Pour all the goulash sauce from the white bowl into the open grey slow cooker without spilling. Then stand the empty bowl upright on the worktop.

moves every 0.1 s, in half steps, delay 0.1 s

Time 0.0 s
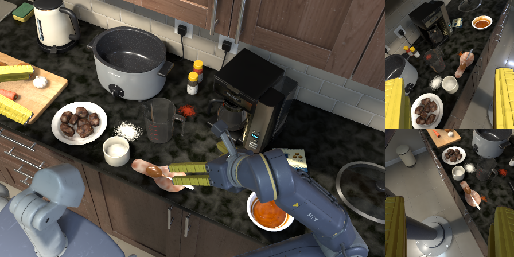C553 R508709385448566555581518555110e591738346 L400720442581555520513516402110e318758466

hold
L507500504
L520500511502502500500
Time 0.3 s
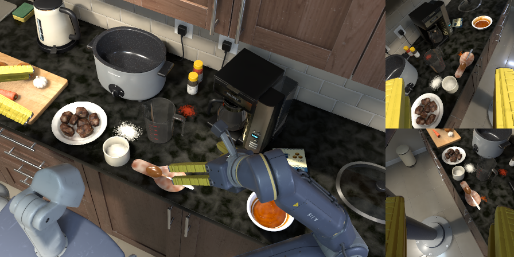C553 R507709385448566555581518555110e591738346 L401720442581555520513516402110e318758466

L542504521508508502500
L567508533512512501500
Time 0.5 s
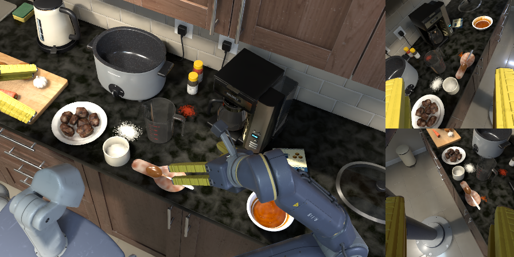C553 R507709385448566555581518555110e591738346 L405721444581555519510519402110e321758468

L586512537514514501500e562512534
L597518535516516501500e572516536
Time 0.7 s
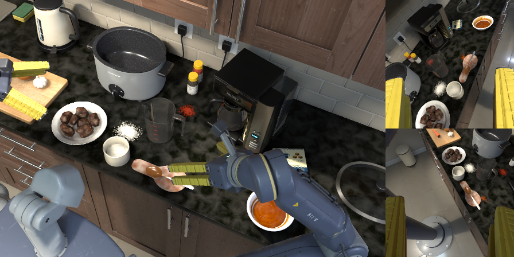C553 R507709385448566555581518555110e591738346 L414722448582555518505524403110e327759471

L602526530518518500500e575520533
L602532522520520500500e572526528
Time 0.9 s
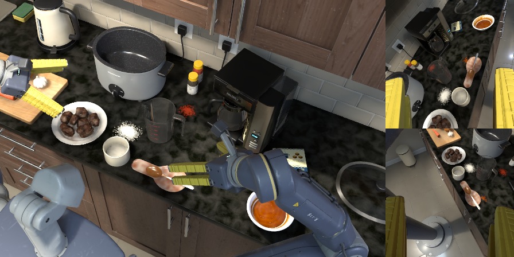C553 R508709385448566555581518555110e591738346 L422724451582554516500528404110e331760473

L601538514522520501500e573528524
L601544507522520501500e571532520
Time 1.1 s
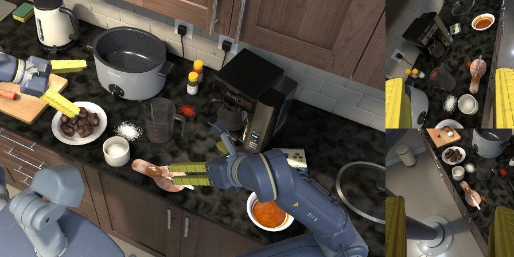C553 R507709385448566555581518555110e591738346 L433727453583554514492535407110e339763476

L598550499522522501500e568534515
L595554494522524501500e567536510
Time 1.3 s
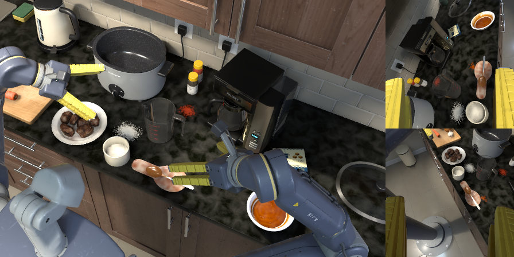C553 R508709385448566555581518555110e591738346 L444732454584554512485543411110e347766479

L593558487524524501500e566538508
L592560483524524501500e564536506
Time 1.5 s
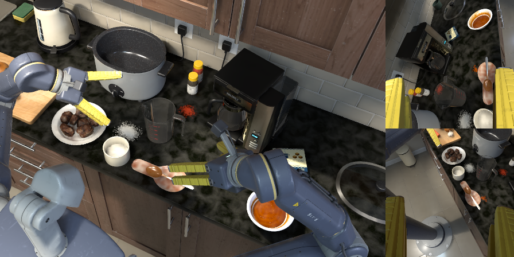C553 R508709385448566555581518555110e591738346 L454738453584553508477550416110e354769480

L589562478524524501500e563536501
L586562474524524501500e564536499
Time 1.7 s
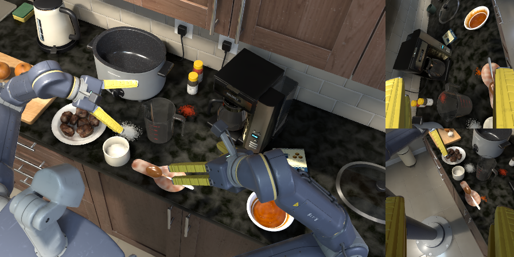C553 R508709385448566555581518555110e591738346 L464745451584554506469557424110e361773481

L584564471524524501500e562534497
L584566469524524503484e562534495
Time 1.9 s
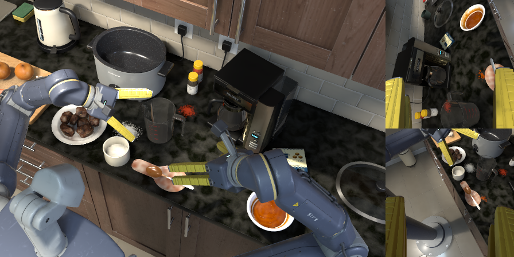C553 R508709385448566555581518555110e591738346 L476753448584554502460564435110e371778481

L582566469524526503500
L581566466524526501468
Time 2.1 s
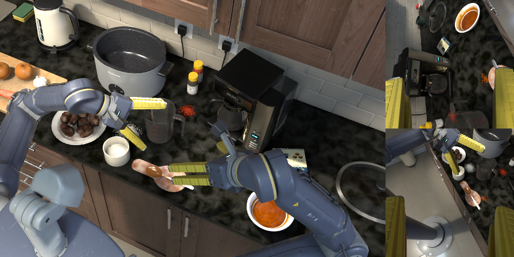C553 R508709385448566555581518555110e591738346 L485761444583555499453569445108e378782480

L581566464524524501500
L581566464524524503463
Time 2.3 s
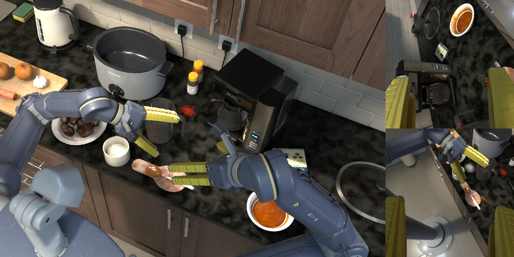C553 R507709385448566555581518555110e591738346 L491766442583556497450572453092e381783479

L583566467524524503500
L583566467522522501473e567526482
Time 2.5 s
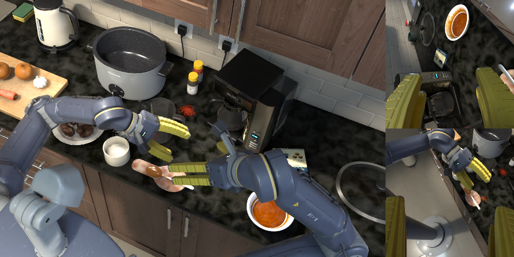C553 R508709385448566555581518555110e591738346 L503775437581558494444576468062e391786478

L583564467522522501500e568528478
L583564465522522503474
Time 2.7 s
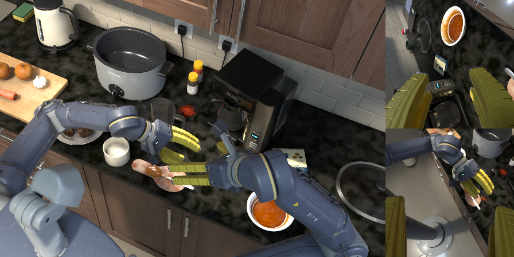C553 R507709385448566555581518555110e591738346 L510780434581558493442578476050e395788477

L583564467520520502500
L583564467518518502500
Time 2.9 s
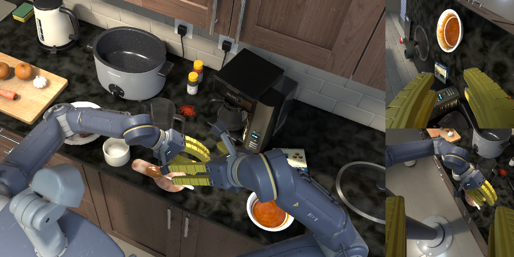C553 R507709385448566555581518555110e591738346 L519787431579560491439578487035e402790474

L583564467518518502500
L582566469518516502500
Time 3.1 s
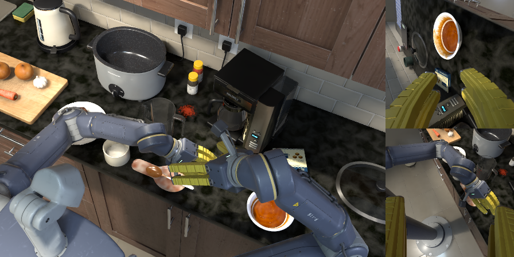C553 R507709385448566555581518555110e591738346 L528794427578561489438578496031e410791472

L580566472514514501500e561526462
L573562475508510500500
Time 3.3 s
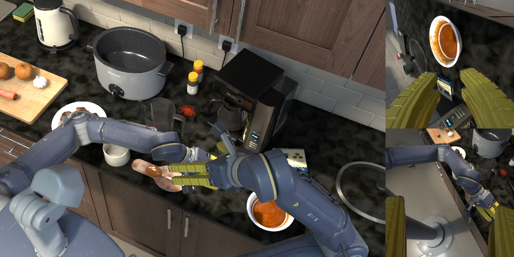C553 R508709385448566555581518555110e591738346 L536801424577563489437578505031e417792469

L557552482504504499500
L537536490
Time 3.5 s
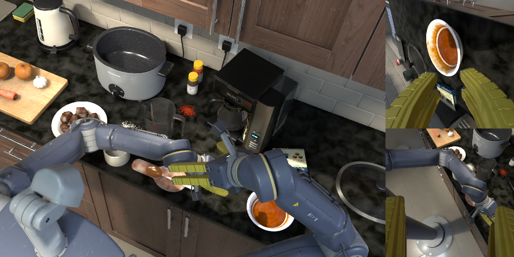C553 R508709385448566555581518555110e591738346 L544808421577563488438578509031e423796464

L519520496
hold
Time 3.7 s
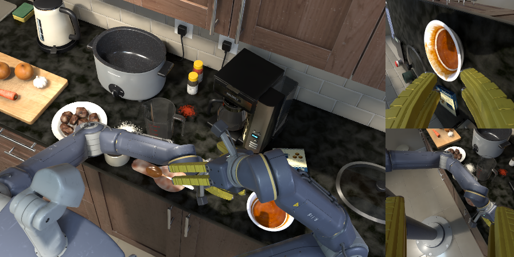C553 R508709385448566555581518555110e591738346 L547811420577563488438578510031e426798462

hold
L500500500
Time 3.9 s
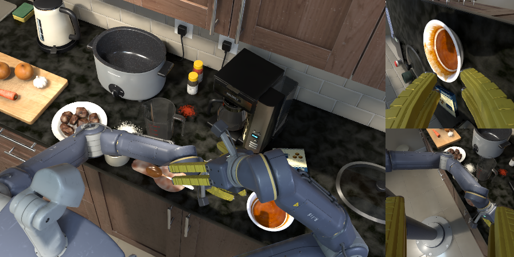C553 R508709385448566555581518555110e591738346 L548811420577563488438578510031e427798461

L503508497
L508516493
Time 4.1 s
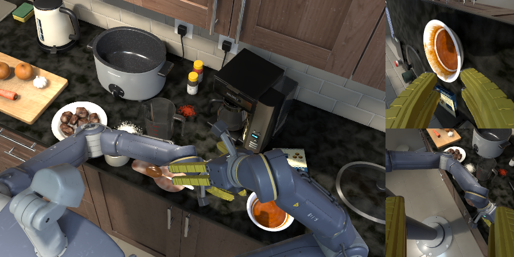C553 R508709385448566555581518555110e591738346 L548812420577563488438578510031e427798461

L517530489
L525542487
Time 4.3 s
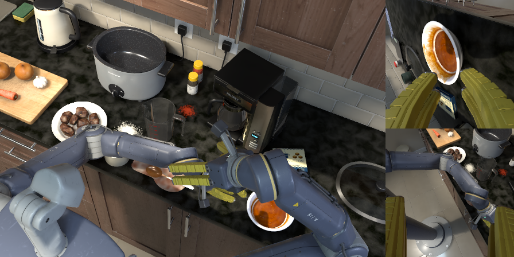C553 R508709385448566555581518555110e591738346 L549814419577563488438578510031e427799460

L531552488
L535552489
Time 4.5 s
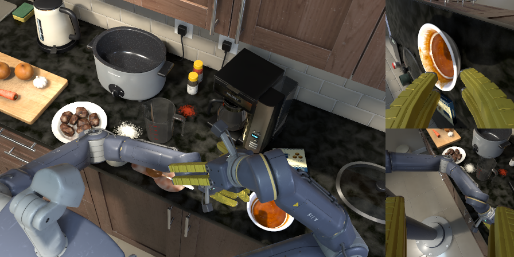C553 R508709385448566555581518555110e591738346 L553820418577563488438578510031e430803456

L535548491
L530540494
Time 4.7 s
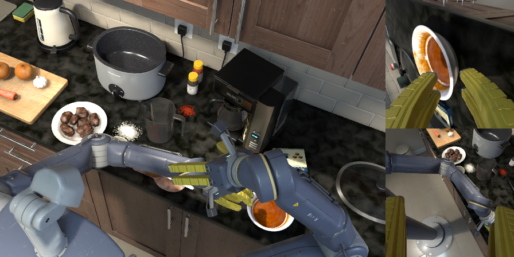C553 R507709385448566555581518555110e591738346 L556825417577563488438578509031e431805455

L523532497e515518477
L519526498e511516480
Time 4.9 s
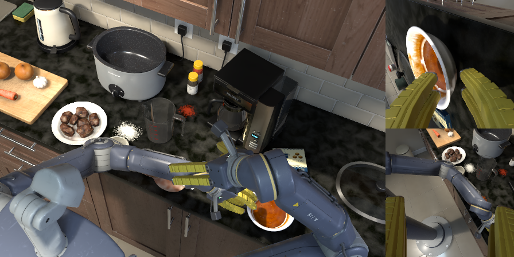C553 R508709385448566555581518555110e591738346 L559829416577563488438578510031e433806452

L515518497e509510486
L511514498e506506489
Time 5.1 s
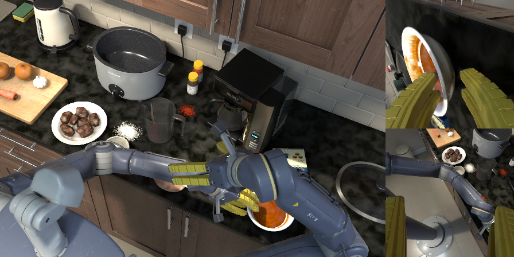C553 R508709385448566555581518555110e591738346 L561831416577563488438578510031e434808450

L506508499e503504495
Le502502498
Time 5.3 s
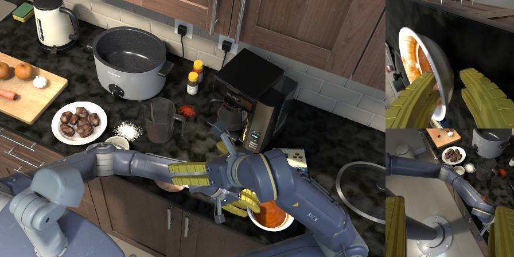C553 R507709385448566555581518555110e591738346 L562833416577563488438578510031e435809449

hold
L500500500500500500469
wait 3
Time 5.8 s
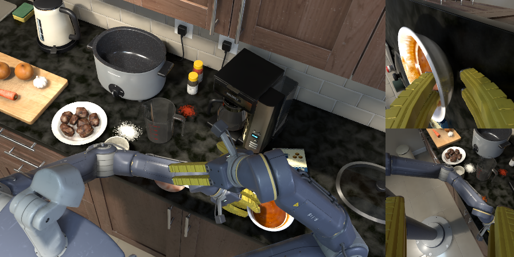C553 R508709385448566555581518555110e591738346 L562833416577563488438578510031e435809448

hold
hold
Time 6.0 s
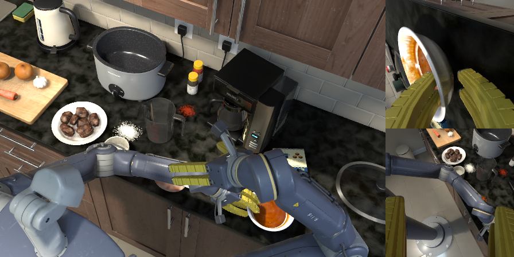C553 R508709385448566555581518555110e591738346 L562833416577563488438578510019e435809448

hold
hold
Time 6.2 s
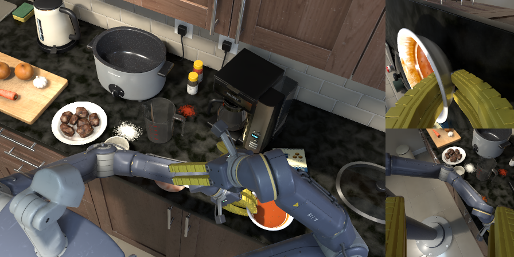C553 R508709385448566555581518555110e591738346 L562833416577563488438578510004e435809448

L500500500
L500494500500500498500
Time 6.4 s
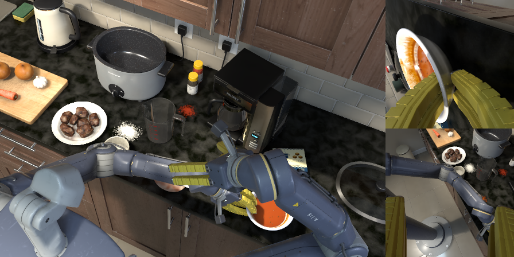C553 R507709385448566555581518555110e591738346 L562833416577563488438578510004e435809448

L500488500499500496500
L500478500498500491500
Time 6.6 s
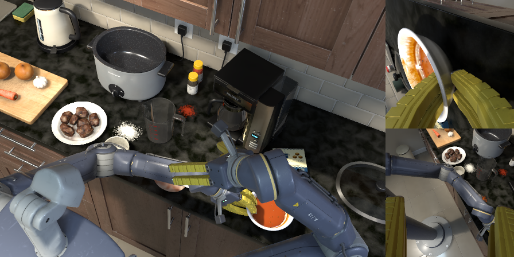C553 R508709385448566555581518555110e591738346 L562832416577562488438578510004e435809449

L500470500498500489500
L500472500
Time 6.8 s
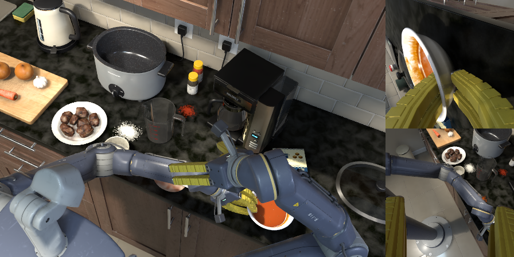C553 R508709385448566555581518555110e591738346 L562829416579560488441580509004e434809449

L500478500
L500488500499500496500
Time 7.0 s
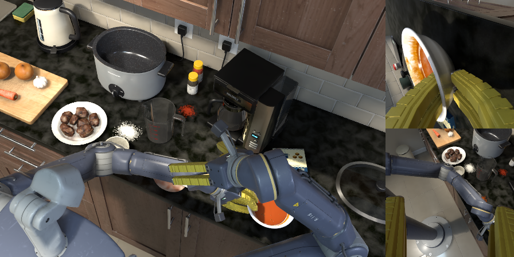C553 R508709385448566555581518555110e591738346 L562827416580559488441580509004e434809449

hold
hold
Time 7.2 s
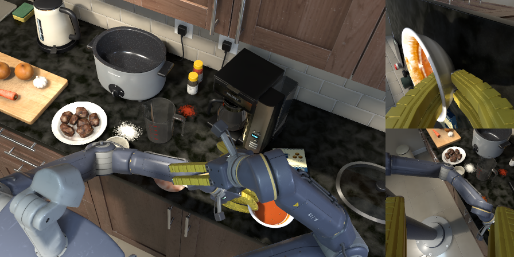C553 R508709385448566555581518555110e591738346 L562827416580559488442581509004e435808450

hold
hold
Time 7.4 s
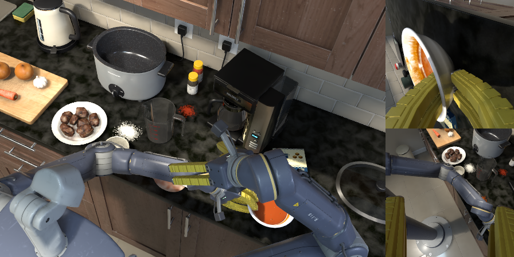C553 R508709385448566555581518555110e591738346 L562827416580559488442581509004e434809449

L498488502
L495478503
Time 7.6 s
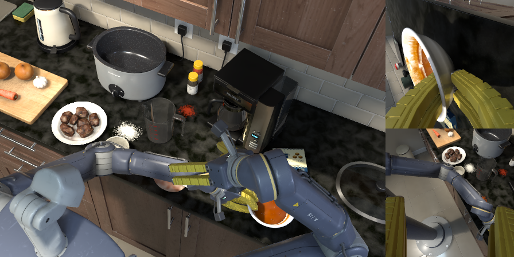C553 R508709385448566555581518555110e591738346 L562826416580559488442581509004e434809449

L486464509500496498500
L474454515500494498500
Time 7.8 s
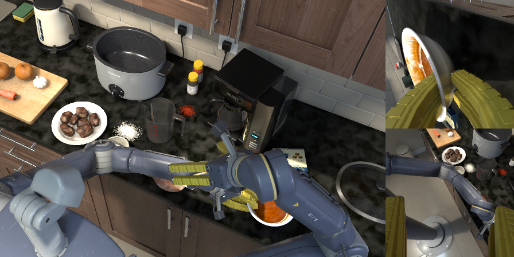C553 R508709385448566555581518555110e591738346 L561824416580559488442581508004e434808450

L453446527500492498500e470480532
L437444537500492498500e454480541
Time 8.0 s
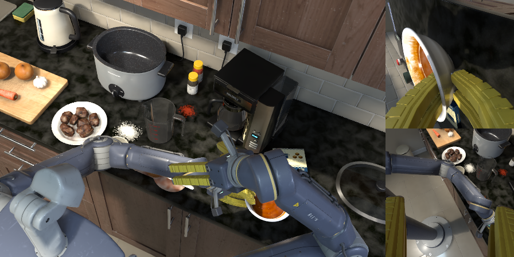C553 R508709385448566555581518556110e591738346 L558818418580559491442581507004e433805453

L422446547500490498500e443478547
L415452551502488500500e435478547
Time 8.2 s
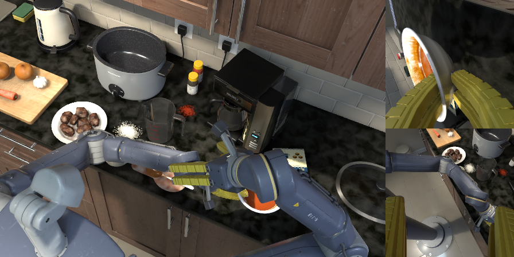C553 R508709385448566555581518556110e591738346 L550813423581559494442581505004e428803458

L412456555500486500500e429480544
L410460556500486498500e424480541
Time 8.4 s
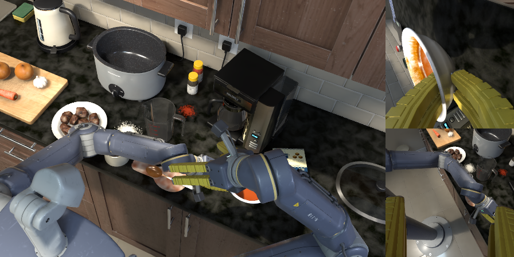C553 R508709385448566555581518556110e591738346 L541808428581559498441581503004e421801463

L410462556500486498500e420480538
L412462559498486498500e421478534
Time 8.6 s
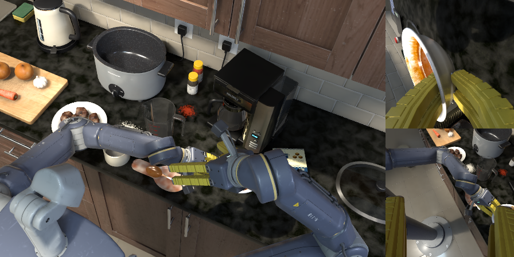C553 R508709385448566555581518556110e591738346 L531804434581559503441581500004e413798467

L414464559498484500500e419476532
L411464561500484500500e418476527
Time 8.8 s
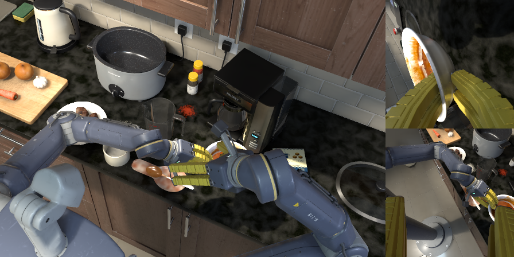C553 R508709385448566555581518556110e591738346 L522800441581559507441581496004e404796471

L413462563500484498500e417474523
L414460565500482498500e418472521
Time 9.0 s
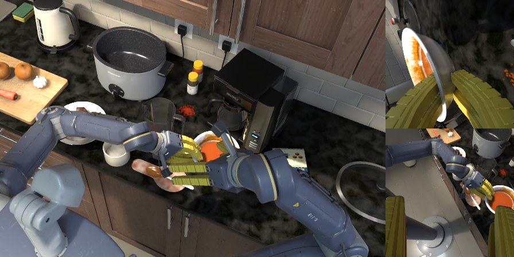C553 R508709385448566555581518556110e591738346 L512796447580559512441581493004e395793474

L418458566500482498500e420468518
L422456567500482498500e421466514
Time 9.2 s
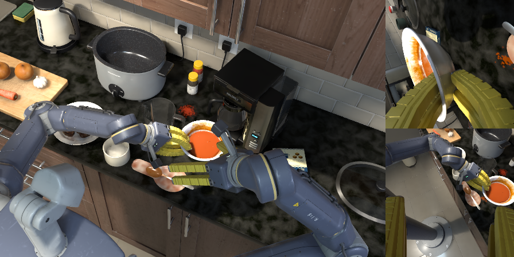C553 R508709385448566555581518556110e591738346 L501790455579559518442581488004e382788478

L425454572500482498500e424464512
L428454577500484500500e427464509
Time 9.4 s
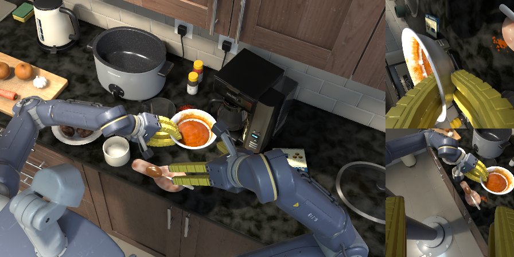C553 R508709385448566555581518555110e591738346 L495787461578559522443581485004e377786478

L435454582500484498500e432466504
L438458587500482498500e436472501
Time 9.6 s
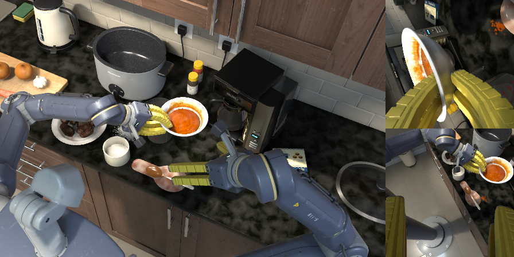C553 R508709385448566555581518555110e591738346 L487782469576560527443580481004e369782479

L441466592500482498500
L445474594502482498500
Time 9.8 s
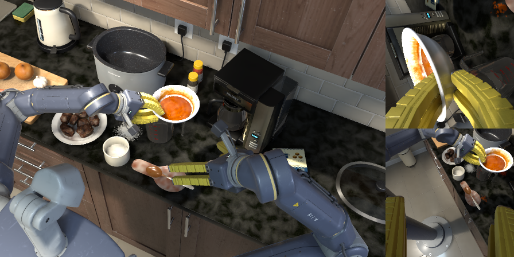C553 R508709385448566555581518555110e591738346 L480778479574560531445580477004e362779479

L448482597502484498500
L450488600500484498500
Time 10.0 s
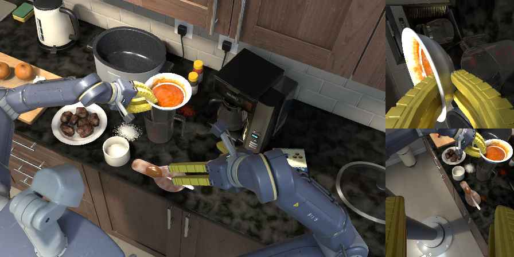C553 R508709385448566555581518555110e591738346 L473775492571560537447580474004e353776478

L452496600500484498500
L452502600502484498500
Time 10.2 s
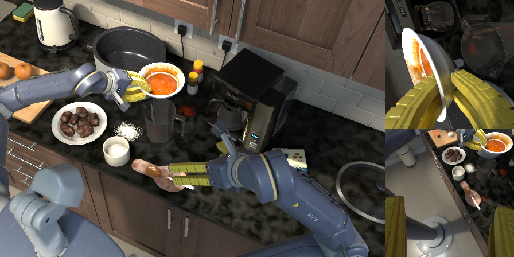C553 R507709385448566555581518555110e591738346 L468775503569560541448580470004e348775477

L452506600502484498500
L452510600502486498500
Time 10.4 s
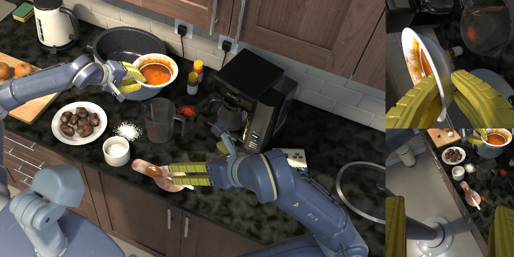C553 R508709385448566555581518555110e591738346 L464775511567560544450580468004e347775477

L455514595502488498500
L459514587502488498500
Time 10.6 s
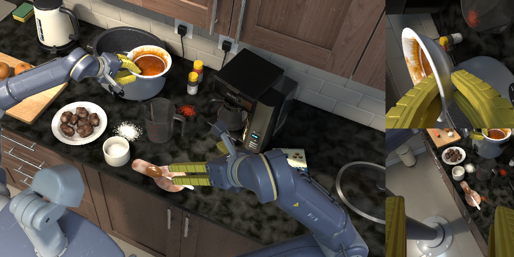C553 R508709385448566555581518555110e591738346 L459777522565560547451580466004e344775476

L464512572502490498500e493510494
L471510557502492498500
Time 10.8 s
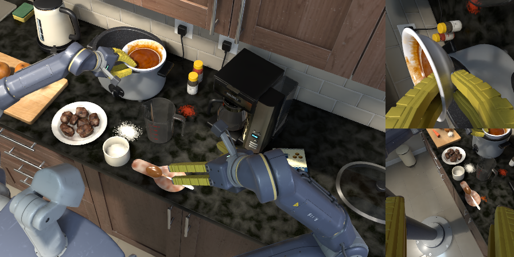C553 R508709385448566555581518555110e591738346 L454779533563560550453580464004e342776475

L482506537
L489504522
